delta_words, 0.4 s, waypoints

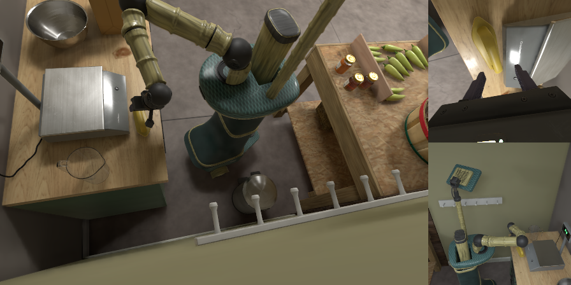R -175 866 483, -42 88 24, -88 -33 -33, 64. Camera 1004, 14 92 37, 99 -15 0

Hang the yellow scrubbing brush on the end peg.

R left 4 down 19 away 2 tipaway 0
